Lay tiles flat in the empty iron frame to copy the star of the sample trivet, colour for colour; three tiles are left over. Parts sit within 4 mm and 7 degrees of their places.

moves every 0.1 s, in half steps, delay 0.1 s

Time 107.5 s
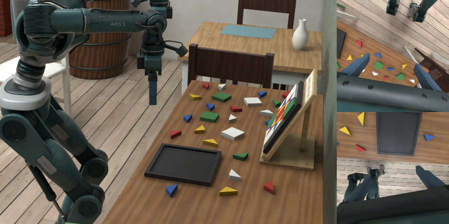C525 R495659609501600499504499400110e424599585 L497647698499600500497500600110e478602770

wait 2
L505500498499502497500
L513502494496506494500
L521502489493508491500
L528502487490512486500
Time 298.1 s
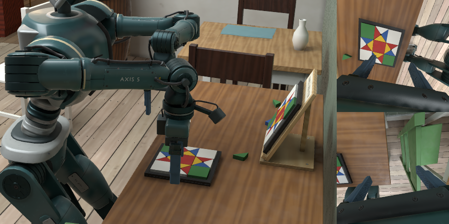C525 R512659505500600499491499400110e438600491 L503671600501600500403501525082e520625673

hold
hold
hold
hold
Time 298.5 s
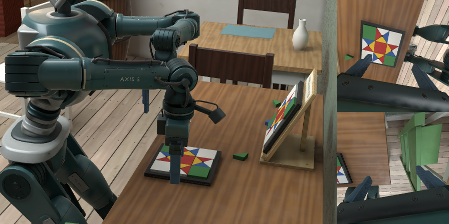C525 R512659505500600499491499400110e438600491 L504669599501600500403501526100e520624672

hold
hold
hold
hold
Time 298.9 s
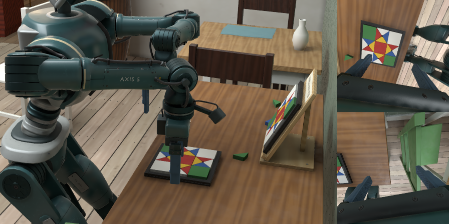C525 R512659505500600499491499400110e438600491 L504669599501600500403501525100e520624672

hold
hold
hold
hold
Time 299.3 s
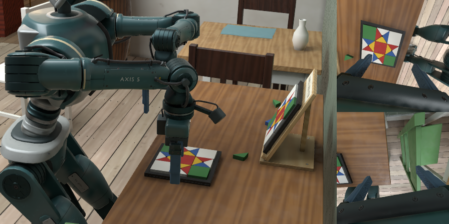C525 R512659505500600499491499400110e438600491 L504669599501600500403501525100e520624672

done
